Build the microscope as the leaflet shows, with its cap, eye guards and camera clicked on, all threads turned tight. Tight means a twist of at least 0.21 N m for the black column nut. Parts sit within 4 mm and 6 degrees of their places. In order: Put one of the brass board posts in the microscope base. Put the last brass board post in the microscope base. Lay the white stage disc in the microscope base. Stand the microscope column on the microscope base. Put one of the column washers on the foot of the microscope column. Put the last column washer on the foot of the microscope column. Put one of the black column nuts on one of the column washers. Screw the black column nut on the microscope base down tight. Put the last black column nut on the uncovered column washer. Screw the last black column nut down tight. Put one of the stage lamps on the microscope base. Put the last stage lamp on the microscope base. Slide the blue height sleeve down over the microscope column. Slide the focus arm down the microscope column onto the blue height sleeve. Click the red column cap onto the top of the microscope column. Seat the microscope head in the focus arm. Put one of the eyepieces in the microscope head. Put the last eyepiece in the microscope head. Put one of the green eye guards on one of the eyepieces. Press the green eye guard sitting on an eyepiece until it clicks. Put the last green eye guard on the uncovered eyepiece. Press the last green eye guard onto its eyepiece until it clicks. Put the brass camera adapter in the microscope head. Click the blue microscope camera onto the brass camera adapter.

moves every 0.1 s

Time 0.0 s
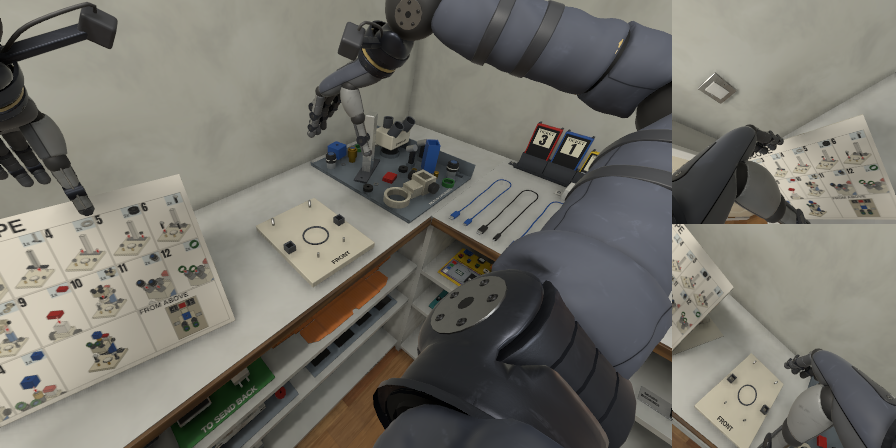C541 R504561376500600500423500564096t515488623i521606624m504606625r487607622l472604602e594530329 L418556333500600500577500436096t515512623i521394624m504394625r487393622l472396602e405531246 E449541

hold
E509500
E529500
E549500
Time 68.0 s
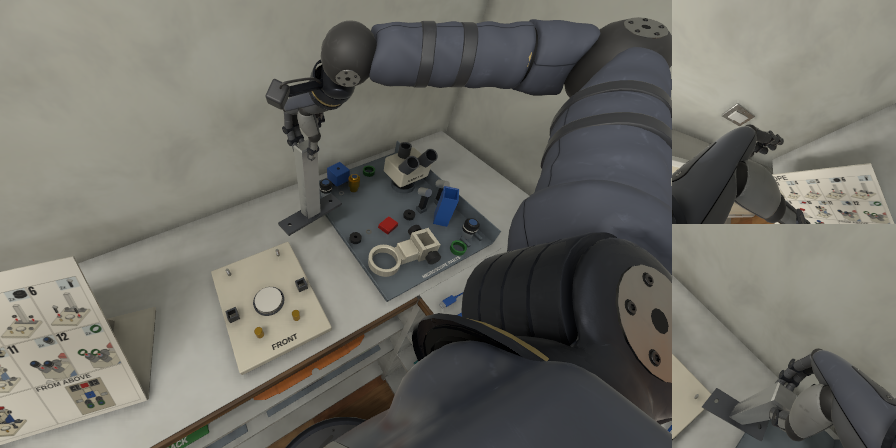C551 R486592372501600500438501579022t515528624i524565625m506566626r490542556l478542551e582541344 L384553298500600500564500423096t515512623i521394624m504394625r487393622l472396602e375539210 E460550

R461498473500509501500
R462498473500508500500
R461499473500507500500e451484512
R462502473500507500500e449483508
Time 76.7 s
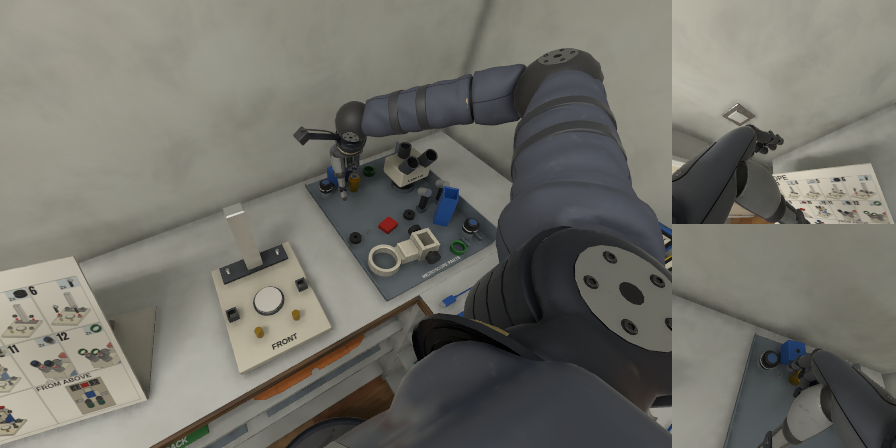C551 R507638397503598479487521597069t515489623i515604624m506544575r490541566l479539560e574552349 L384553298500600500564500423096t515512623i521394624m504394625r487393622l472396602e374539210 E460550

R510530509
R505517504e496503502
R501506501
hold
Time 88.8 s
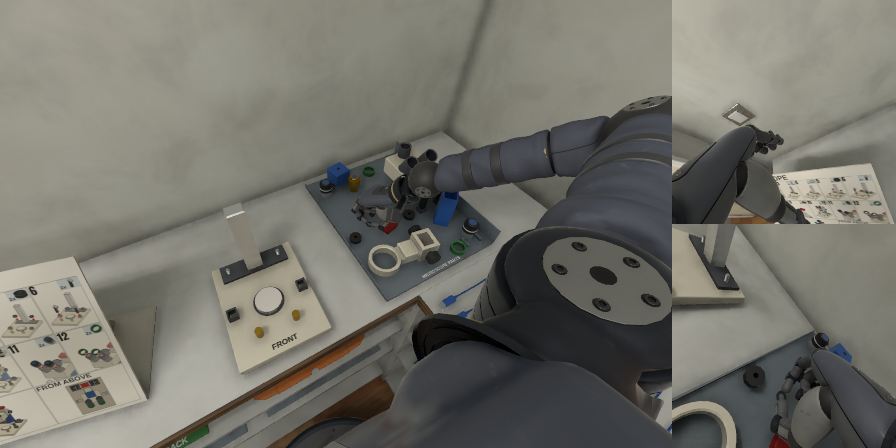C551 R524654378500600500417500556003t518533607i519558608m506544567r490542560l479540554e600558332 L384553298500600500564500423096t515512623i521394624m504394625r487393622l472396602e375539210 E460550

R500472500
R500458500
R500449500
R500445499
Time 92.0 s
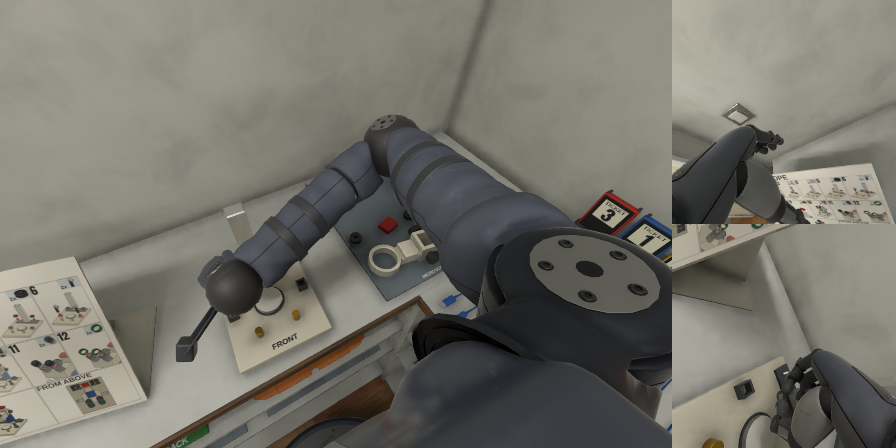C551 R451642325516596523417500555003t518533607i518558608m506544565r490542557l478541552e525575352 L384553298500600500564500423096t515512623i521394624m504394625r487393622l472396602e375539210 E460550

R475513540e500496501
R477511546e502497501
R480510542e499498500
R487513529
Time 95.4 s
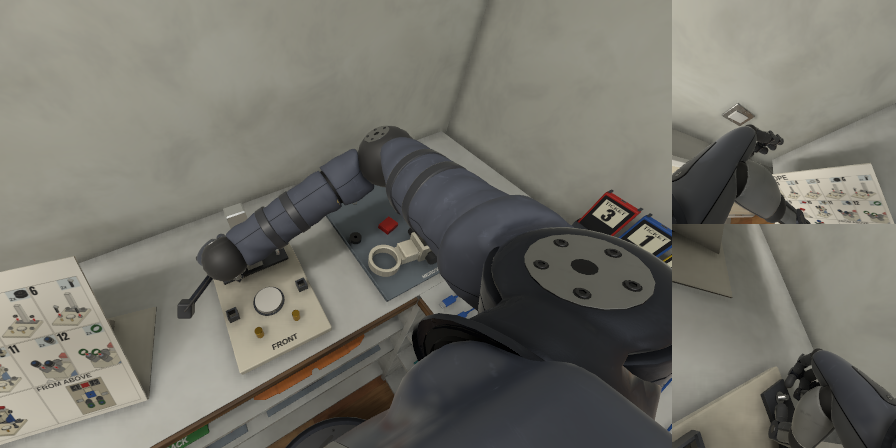C551 R441656345515596523417500556012t517528607i518566608m506543574r490541564l478540558e523579350 L384553298500600500564500423096t515512623i521394624m504394625r487393622l472396602e375539210 E460550

R500495499t500499500i500501500r500500502
R499484496r500500502
R501476489500503500500l500500501e498488503
R506473482499507501500r500499501e496489502
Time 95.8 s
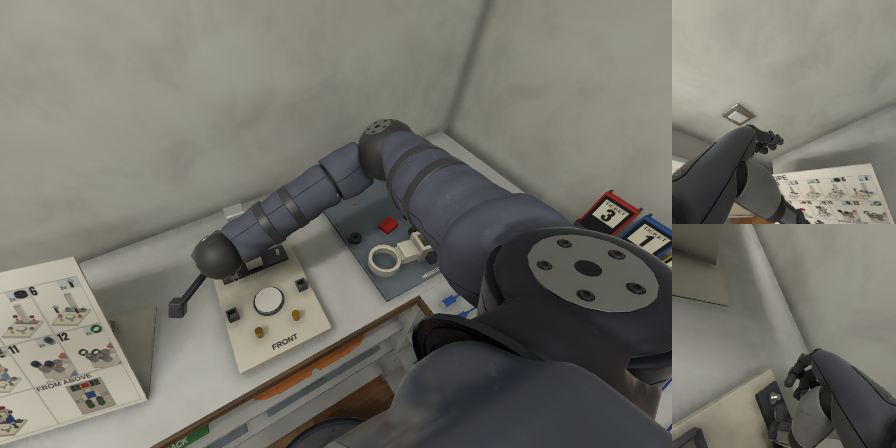C551 R441649341516596523419500558013t517527607i518567608m506543574r490541566l479539559e523576351 L384553298500600500564500423096t515512623i521394624m504394625r487393622l472396602e375539210 E460550

R510475477499512501500i500499500
R511478478498516501500
R510480480498518501500
R510482482498518501500
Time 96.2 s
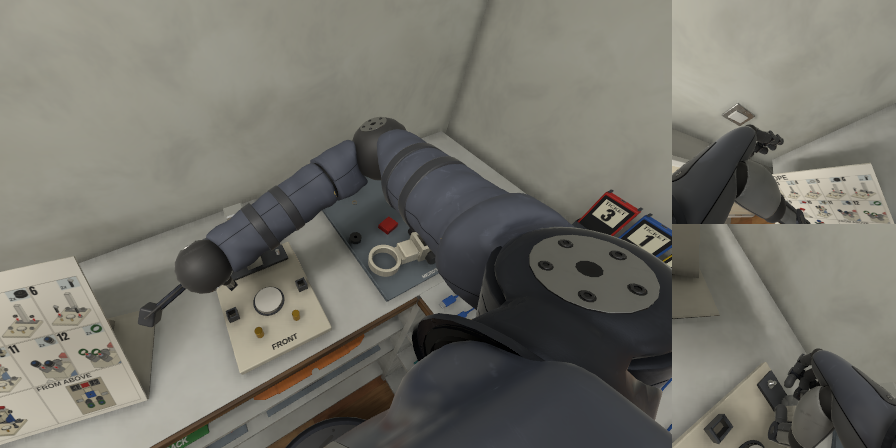C551 R446639332518597516434499576013t517527607i518566608m506543574r490540566l479539560e520575350 L383553298500600500564500423096t515512623i521394624m504394625r487393622l472396602e375539210 E460550

R509483482499518501500
R509484484499519501500e487503495
R511485486499519502500e488499496
R513485489499519502500e490492499
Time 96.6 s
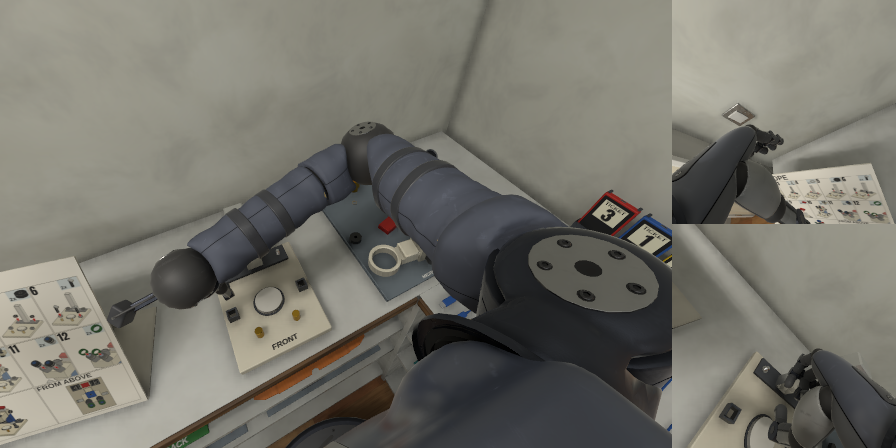C551 R450634326518598510455499589013t517527607i518566608m506543574r490540566l479539560e516576349 L384553298500600500564500423096t515512623i521394624m504394625r487393622l472396602e375539210 E460550

R515487493499519502500e493488501
R517489499499519502500e499488503
R519492504499518502500e503486504
R519495509499518502500e507487505
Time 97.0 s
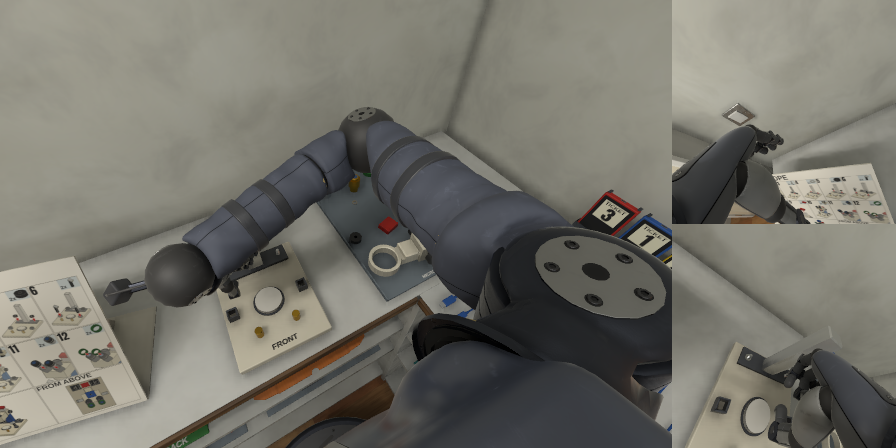C551 R458628325516599503484499599013t517527607i518566608m506543574r490540566l479539560e515571350 L384553298500600500564500423096t515512623i521394624m504394625r487393622l472396602e375539210 E460550

R517499513499519502500e508488505
R515501515500519502500e508488505
R514503516500519502500e507488504
R513503516500518502500e508489504
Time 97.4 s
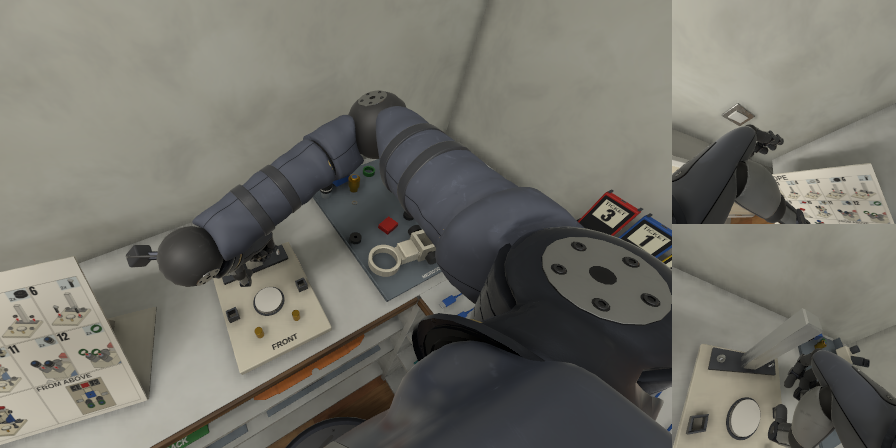C551 R464629331513599499512500599013t517527607i518566608m506543574r490540566l479539560e518566352 L384553298500600500564500423096t515512623i521394624m504394625r487393622l472396602e375539210 E460550

R513504517500518502500e509490504
R512504517501519502500e506490503
R512505517501519502500e507491503
R512504518501518502500e508490503
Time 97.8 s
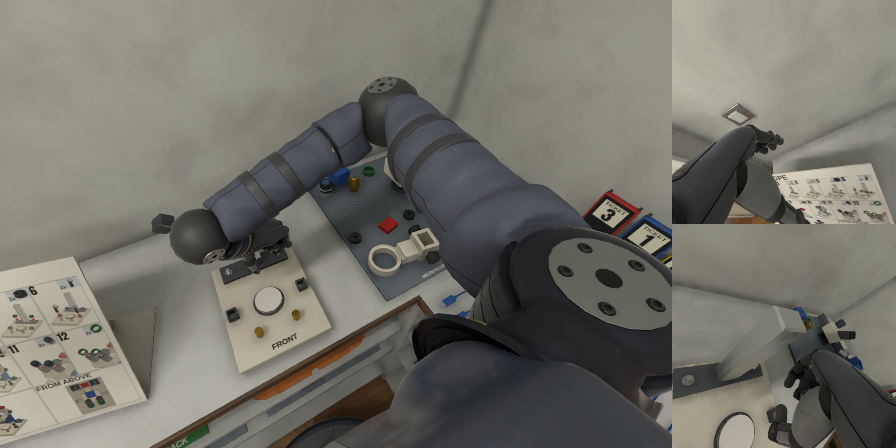C551 R469631338509600497539500592013t517527607i518566608m506543574r490540566l479539560e522562353 L384553298500600500564500423096t515512623i521394624m504394625r487393622l472396602e375539210 E460550

R513504518501518502500e508487503
R514504518501518502500e507489502
R514505518501519502500e508493502
R514505519501519502500
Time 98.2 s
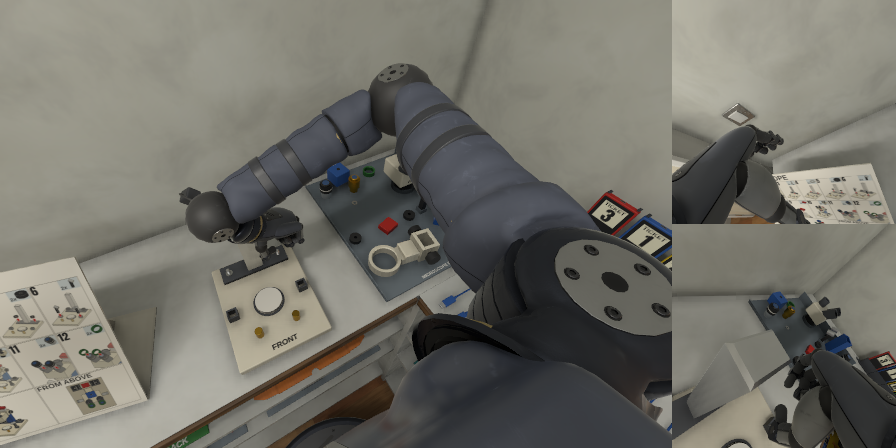C551 R475633346505600496562500578013t517527607i518566608m506543574r490540566l479539560e525558354 L383553298500600500564500423096t515512623i521394624m504394625r487393622l472396602e375539210 E460550

R514505520502519502500
R515505520502518502500
R516506521502518501500
R517506523502518501500
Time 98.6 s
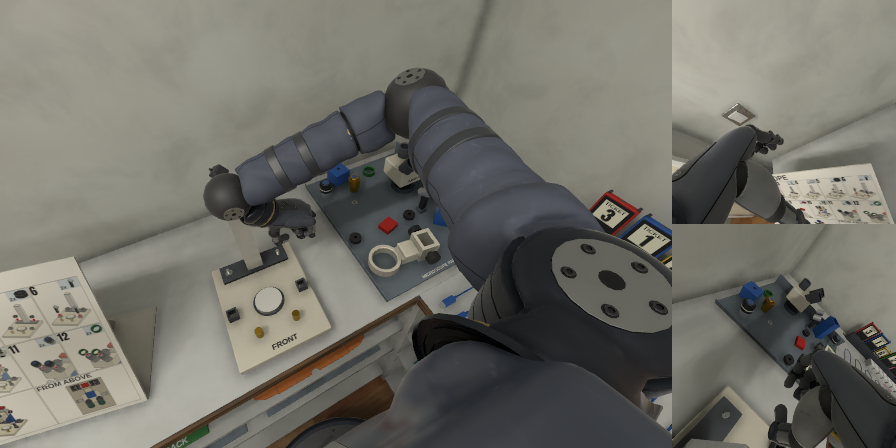C551 R481636355501600498581500558013t517527607i518566608m506543574r490540566l479539560e531560355 L384553298500600500564500423096t515512623i521394624m504394625r487393622l472396602e375539210 E460550

R519507527502517501500
R522508531502513501500e520499502
R526509536501508501500e523499501
R529510541e525498501
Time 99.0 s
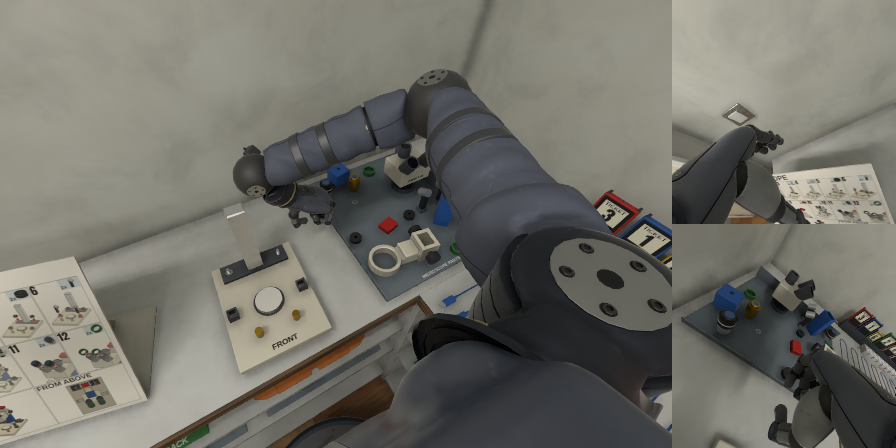C551 R491640369500600500590500544013t517527607i518566608m506543574r490540566l479539560e540561356 L384553298500600500564500423096t515512623i521394624m504394625r487393622l472396602e375540210 E460550

R532512543
R532512544
R531511544
R531512544
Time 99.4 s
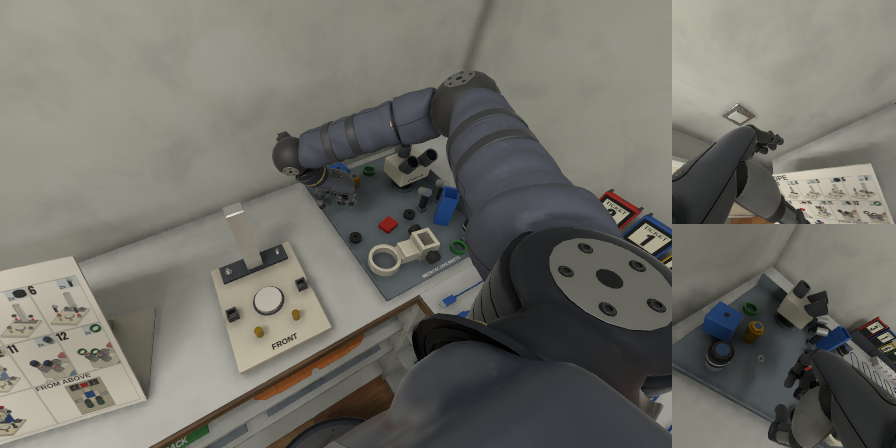C551 R505644388500600499590501544013t517527607i518566608m506543574r490540566l479539560e549561355 L384553298500600500564500423096t515512623i521394624m504394625r487393622l472396602e375539210 E460550

R530511543501500500500
R529511540
R523512531
R513515519
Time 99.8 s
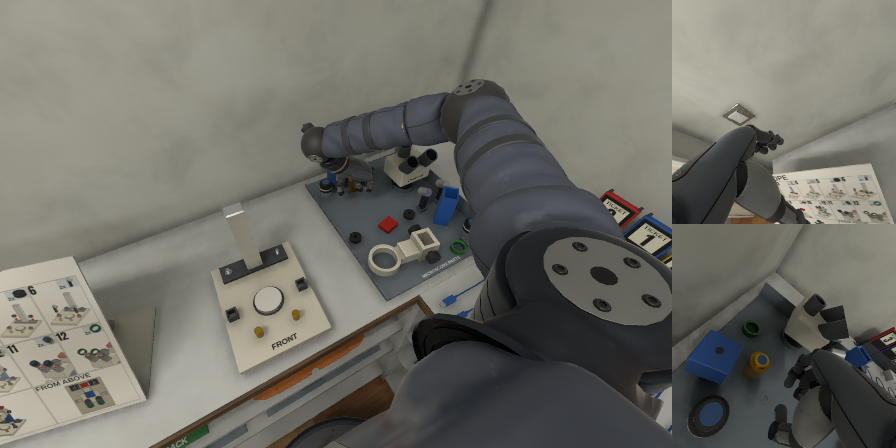C551 R516649403500600500590500544013t517527607i518566608m506543574r490540566l479539560e554563354 L383553298500600500564500423096t515512623i521394624m504394625r487393622l472396602e374539210 E460550

R505514508
R501507502
hold
hold
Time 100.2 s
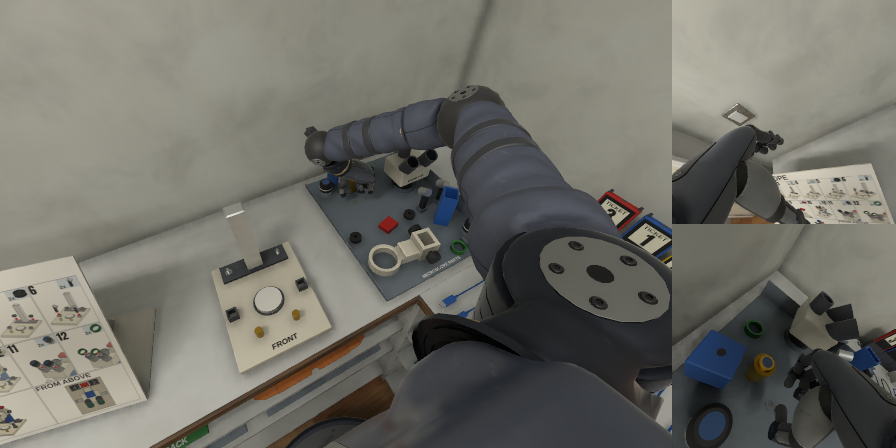C551 R517652404500600500590500544013t517527607i518566608m506543574r490540566l479539560e553565354 L384553298500600500564500423096t515512623i521394624m504394625r487393622l472396602e375539210 E460550

hold
R500508499
R501517499
R501519499
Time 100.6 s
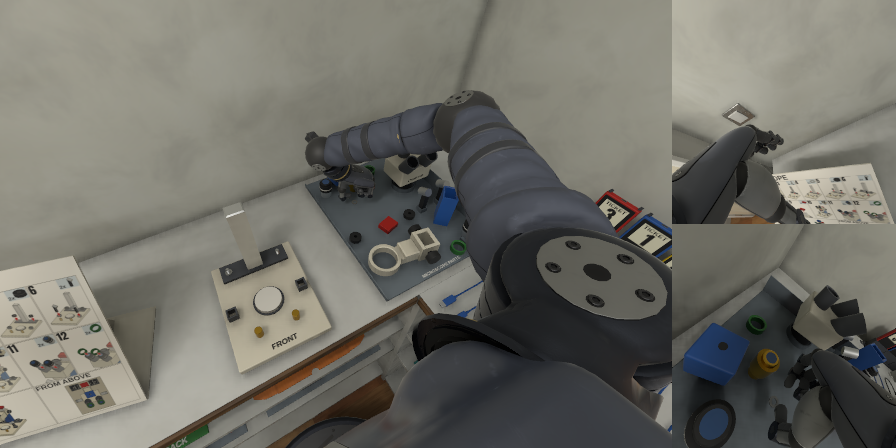C551 R517657404500600500590500544013t517527607i518566608m506543574r490540566l479539560e552567354 L384553298500600500564500423096t515512623i521394624m504394625r487393622l472396602e375539210 E460550

R501516499
R499511499
R500508499e495502500
R500505500
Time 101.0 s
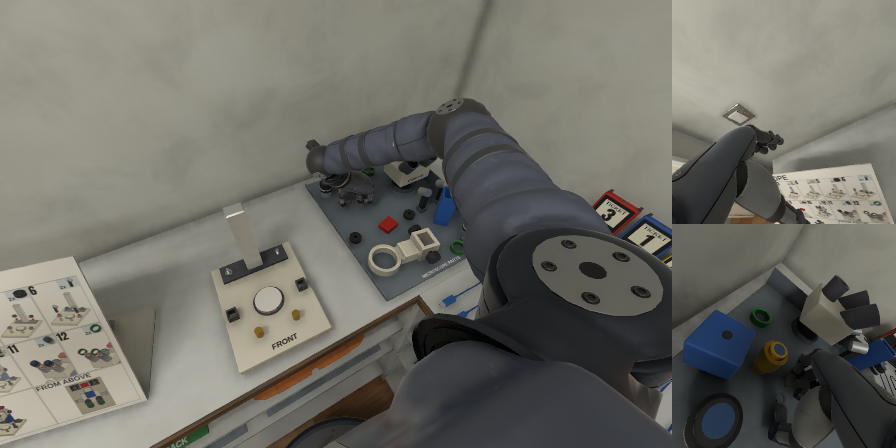C551 R517662404500600500590500544013t517527607i518566608m506543574r490540566l479539560e550570354 L384553298500600500564500423096t515512623i521394624m504394625r487393622l472396602e375539210 E460550

R500505500
hold
hold
Rt500504500i500496501
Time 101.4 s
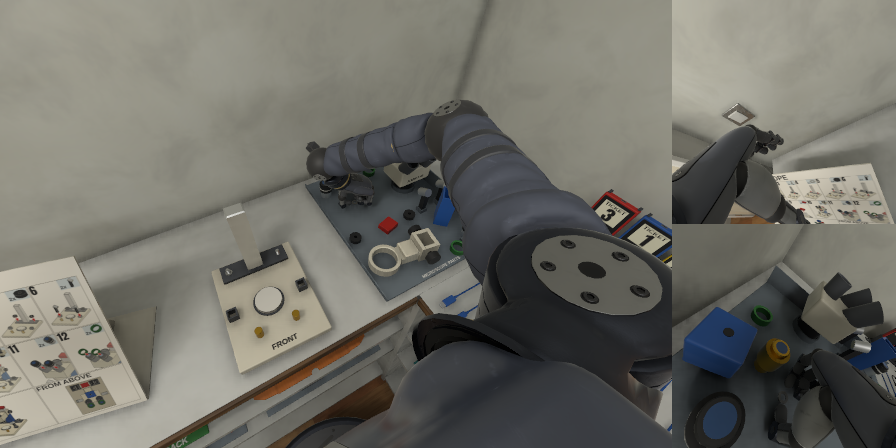C551 R517663404500600500590500544013t517527607i518566608m506543574r490540566l479539560e549571354 L384553298500600500564500423096t515512623i521394624m504394625r487393622l472396602e375539210 E460550

Rt500505500
Ri500495500
Rt500503500i501495500
Ri501495500
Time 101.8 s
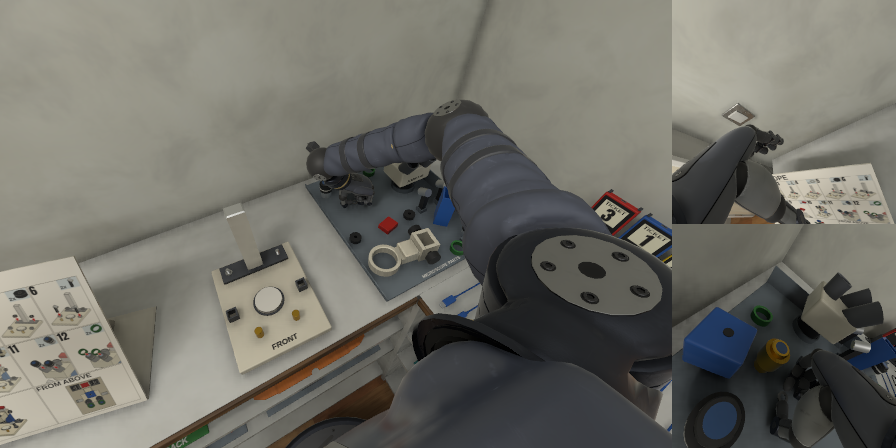C551 R517663404500600500590500544004t517533607i518560608m506543574r490540566l479539560e549571354 L384553298500600500564500423096t515512623i521394624m504394625r487393622l472396602e375539210 E460550

Rt500502500i500495500
Rt500502500i500495500
Rt500500499i500498499
Rt501503497i501497497m500500497r500500497l500500498
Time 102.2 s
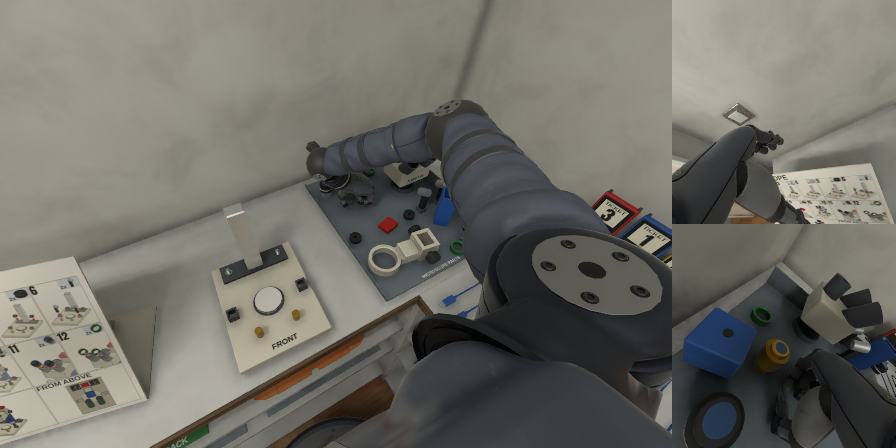C551 R517662404500600500590500544003t517532607i518558608m506543574r490540566l479539560e549571354 L384553298500600500564500423096t515512623i521394624m504394625r487393622l472396602e375539210 E460550

Rl501500497
Rt501505498i501495498m500500497r500500497
Rt500504498m500500497r500500497l501501498
Rm500500497r500500497l500500498
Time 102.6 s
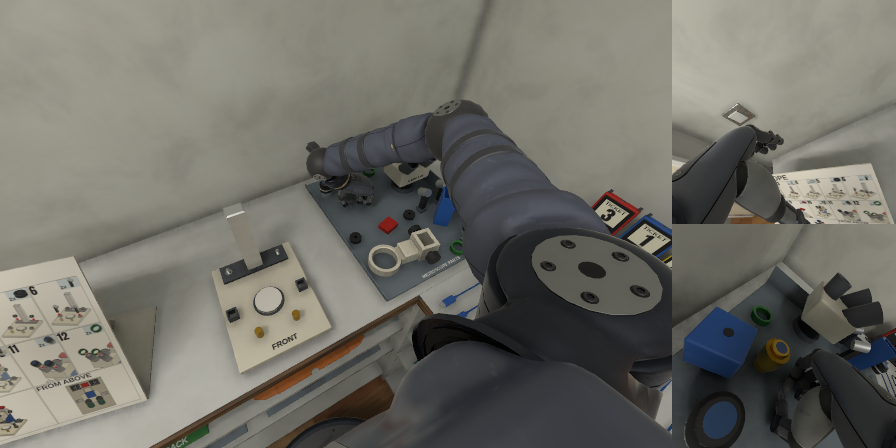C551 R517662404500600500590500544003t518533607i519558608m506543569r490540562l479540556e549571354 L384553298500600500564500423096t515512623i521394624m504394625r487393622l472396602e375539210 E460550

Rm500500497r500500497l500500498
R500500500
R500497500m500500497r500501498l500501498
R500494500
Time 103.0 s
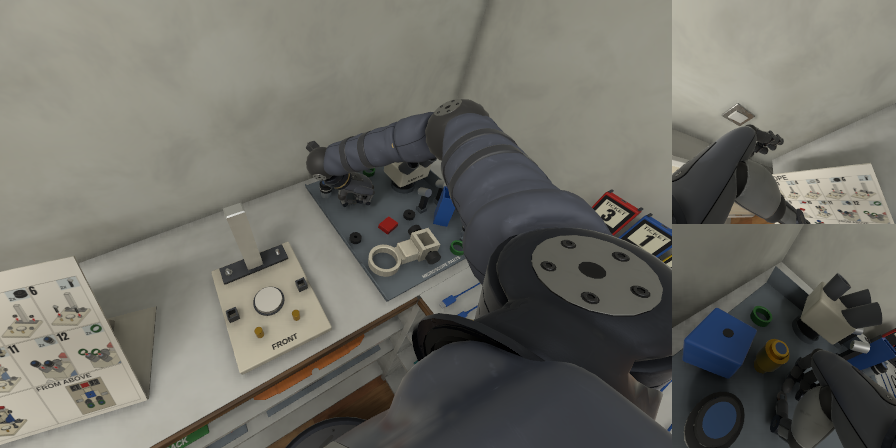C551 R517662404500600500590500544003t518533607i519558608m506543566r490540559l479540554e550570354 L384553298500600500564500423096t515512623i521394624m504394625r487393622l472396602e375539210 E460550

R500492500
R500492500m500501499r499501499l500501499
R500490500
R500488500
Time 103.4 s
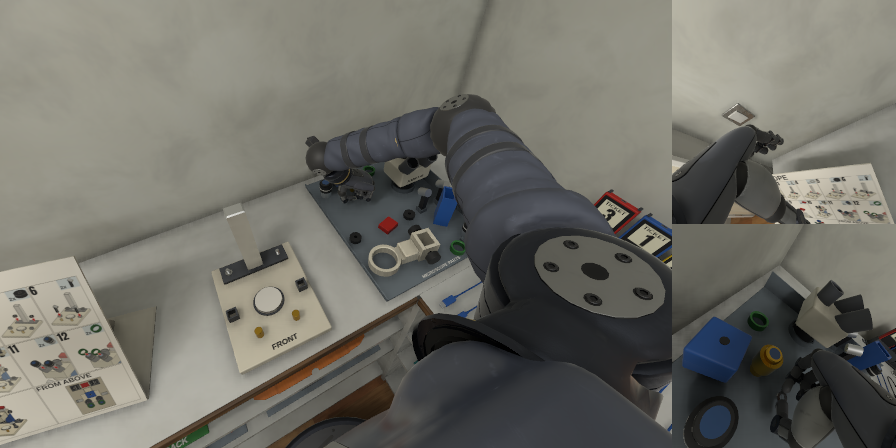C551 R517658404500600500590500544003t518533607i519558608m506544564r490541558l478541553e551569354 L384553298500600500564500423096t515512623i521394624m504394625r487393622l472396602e375539210 E460550

R500488500r500501499
R500489500
R500493500
hold
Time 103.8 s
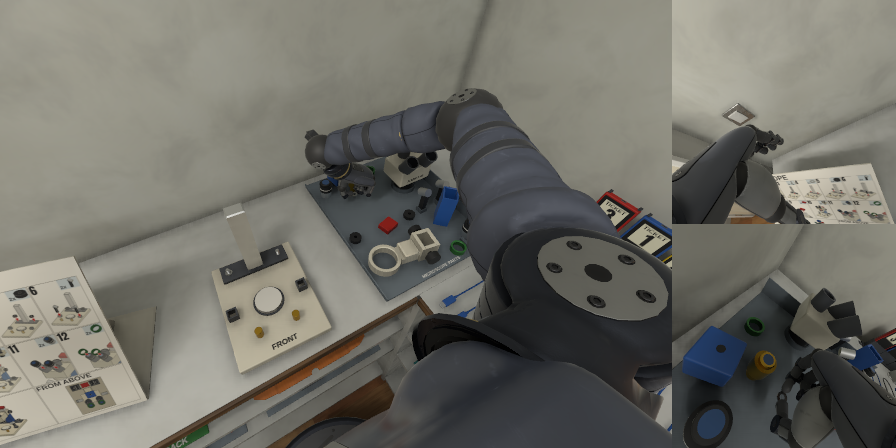C551 R517654404500600500590500544003t518533607i519558608m506544564r490542557l478542552e553567354 L384553298500600500564500423096t515512623i521394624m504394625r487393622l472396602e375539210 E460550

R500500500
hold
R499499499
R492494492500498500500
R483489485500495500500
R473486480500490500500e494490502
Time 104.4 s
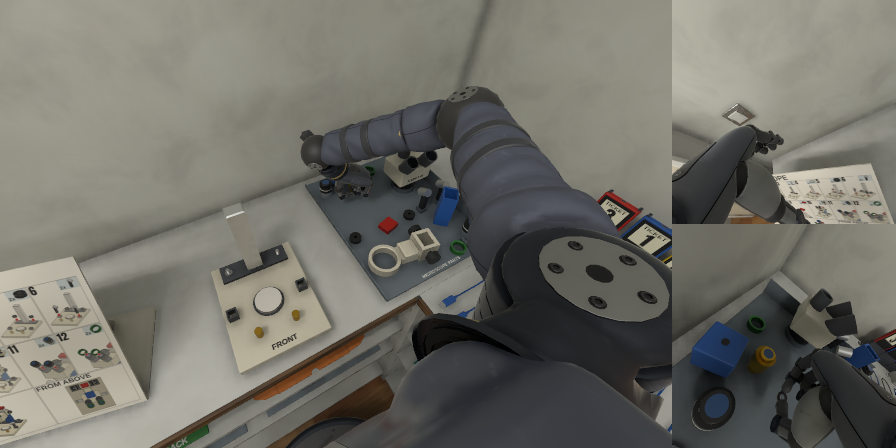C551 R513652401500600500588500547003t518533607i519558608m506544564r490542557l478542552e553566354 L383553298500600500564500423096t515512623i521394624m504394625r487393622l472396602e374539210 E460550

R466485479500486500500
R463486481500483500500
R463490485500482500500
R464493490500482500500
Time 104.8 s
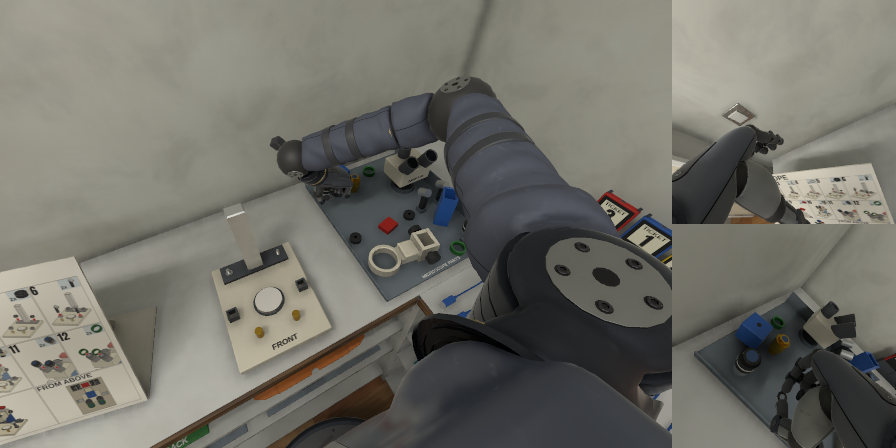C551 R498647393500600500575500566003t518533607i519558608m506544564r490542557l478542552e548563355 L384553298500600500564500423096t515512623i521394624m504394625r487393622l472396602e375539210 E460550

R465495492500483500500e483496501
R466496491500483500500e482495501
R468496487500483500500
R472496482500482500500
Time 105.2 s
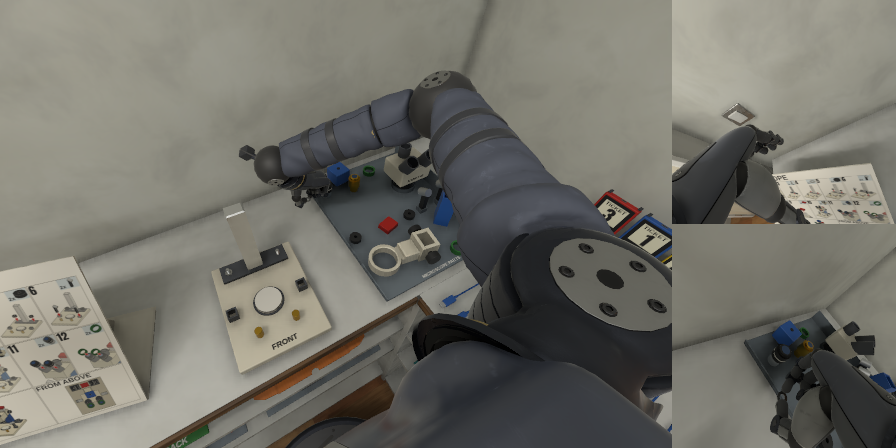C551 R484644389500600500556499583003t518533607i519558608m506544564r490542557l478542552e541561356 L384553298500600500564500423096t515512623i521394624m504394625r487393622l472396602e375539210 E460550

R476496477500482500500t499503498
R481496471500483500500
R486496466500483500500e499495500
R490497462500483500500e500495500
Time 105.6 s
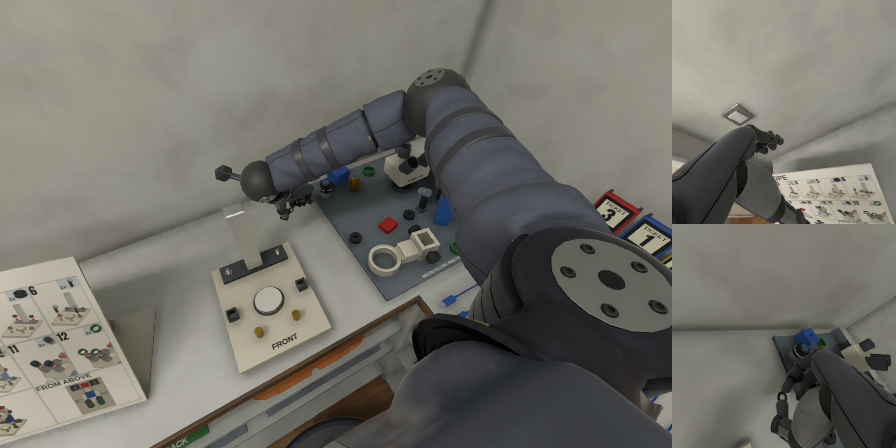C551 R475643377501600501532499595003t518533607i519558608m506544564r490542557l478542552e539560356 L384553298500600500564500423096t515512623i521394624m504394625r487393622l472396602e375539210 E460550

R492500460500483501500e500498500
R491509461499484500500e496503500
R489516465499486500500e489508499
R489520474500492500500
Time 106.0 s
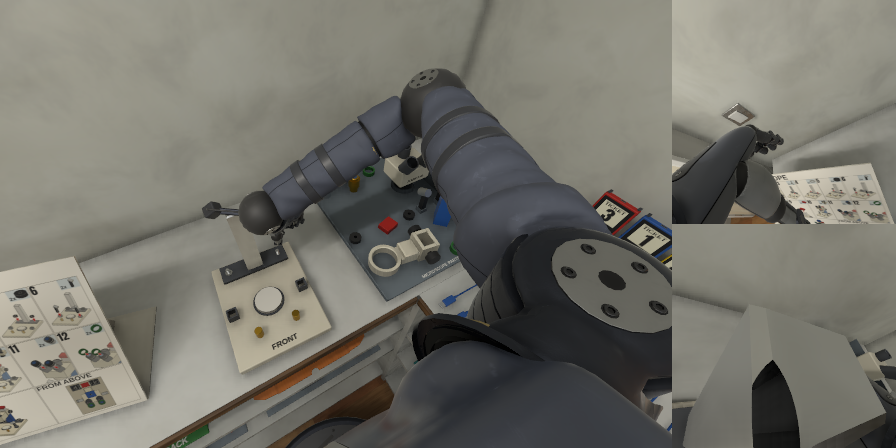C551 R471646361500600501509499600003t517533607i519558608m506544564r490542557l478542552e537561356 L383553298500600500564500423096t515512623i521394624m504394625r487393622l472396602e374539210 E460550

R491520485500497500500
R495512494
hold
R500500500
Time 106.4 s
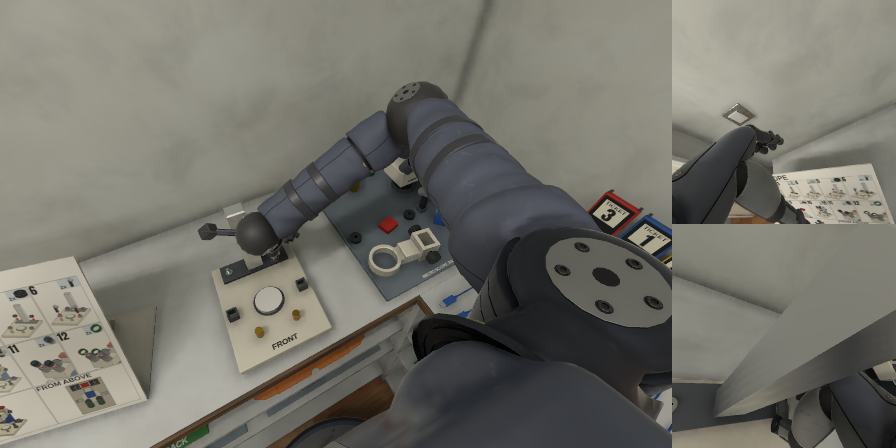C551 R468651357500600501507499600003t517533607i519558608m506544564r490542557l478542552e533564355 L384553298500600500564500423096t515512623i521394624m504394625r487393622l472396602e375539210 E460550

hold
hold
R500502501
R500504502499500500500
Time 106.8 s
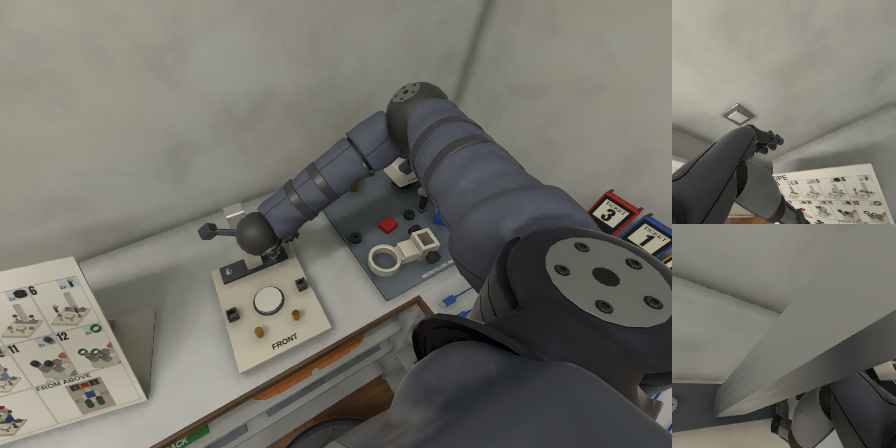C551 R468651357500600501507499600003t517533607i519558608m506544564r490542557l478542552e533564355 L384553298500600500564500423096t515512623i521394624m504394625r487393622l472396602e375539210 E460550

R500505501
R500505501
R500505500
R500505500
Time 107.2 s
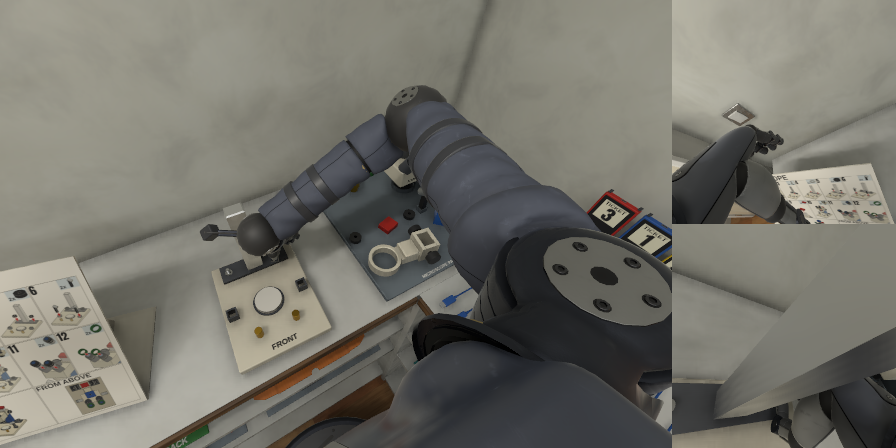C551 R468653358500600500507500600003t517533607i519558608m506544564r490542557l478542552e533566355 L384553298500600500564500423096t515512623i521394624m504394625r487393622l472396602e375539210 E460550

R500505499t499503499i501494497
R501505500
R501505500
R500505500
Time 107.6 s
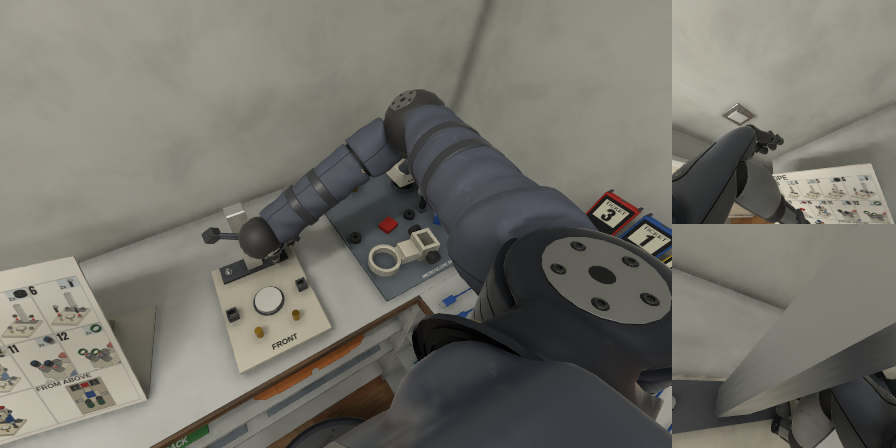C551 R468656358500600500507500600003t517533607i519557608m506544564r490542557l478542552e533567354 L384553298500600500564500423096t515512623i521394624m504394625r487393622l472396602e375539210 E460550

hold
hold
hold
Rt500502499i500497498
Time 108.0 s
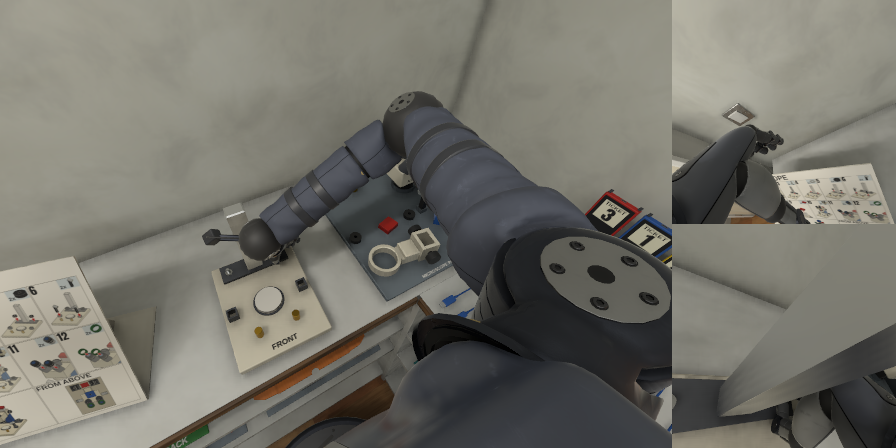C551 R468657357500600500507500600003t517533607i519557608m506544564r490542557l478542552e532568354 L384553298500600500564500423096t515512623i521394624m504394625r487393622l472396602e375539210 E460550

Rt501500500i500499500
Rt500498500i500502500
Rt500497501i500503500
Rt500496500i500505500
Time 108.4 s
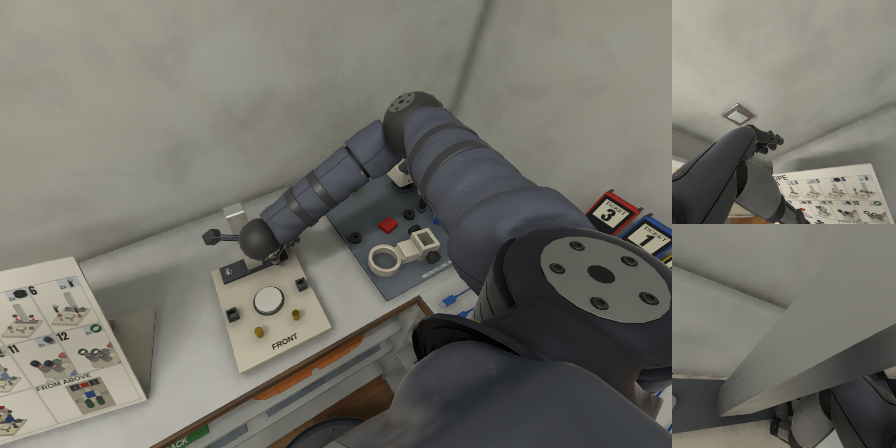C551 R468657357500600500507500600007t517530608i518560608m506544564r490542557l478542552e532568354 L384553298500600500564500423096t515512623i521394624m504394625r487393622l472396602e375539210 E460550

Rt500497499i499507499m500499505r500500502l501498503
Ri499505500m500500506r500497504l500499503
Ri499503500m500500506r500499506
Rm500500505l501498503
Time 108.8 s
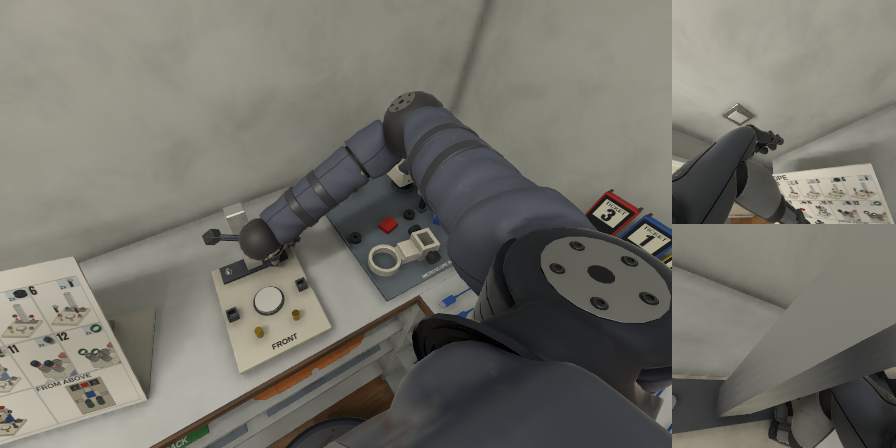C551 R468657358500600500507500600012t517528606i517565608m506544571r490540562l478540556e532568354 L384553298500600500564500423096t515512623i521394624m504394625r487393622l472396602e375539210 E460550

Rr500501503l501498503
Rr500500502l501499503
Rm500500501r500500502
Rm500500501
R500494500
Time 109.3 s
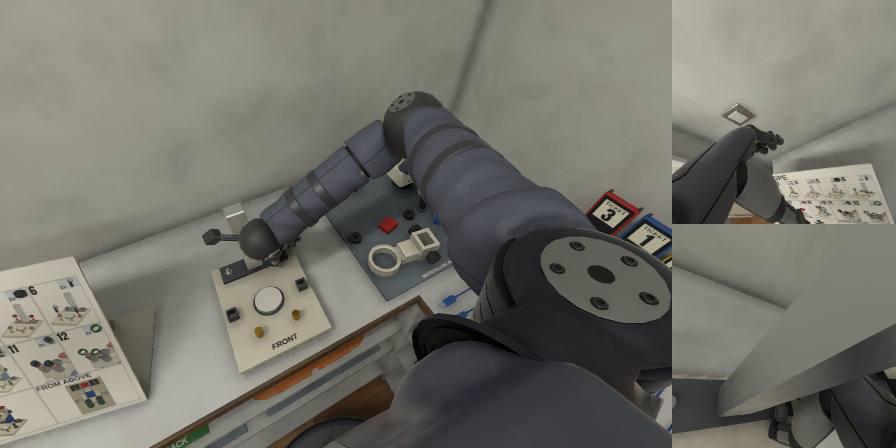C551 R468657358500600500507500600012t517528606i517566608m506543574r490541566l479539559e532568354 L384553298500600500564500423096t515512623i521394624m504394625r487393622l472396602e375539210 E460550

R500484500l500500501e503489502
R500473500e506483503
R500466499e508481503
R500462500e510479503
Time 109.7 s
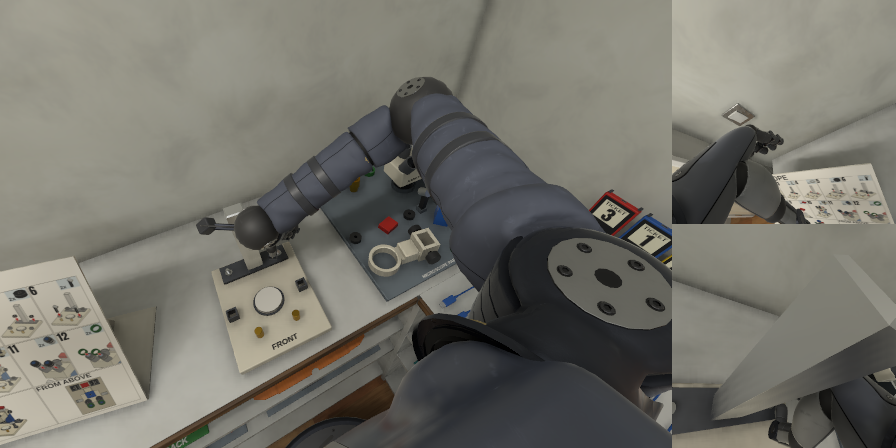C551 R468649357500600500507500600012t517528606i517566608m506543574r490541566l479539560e535562355 L384553298500600500564500423096t515512623i521394624m504394625r487393622l472396602e375539210 E460550

R500461500500500500500e508478502
R500461500e509479502
R500461500e508479501 Le500500500
R500466500e507483500
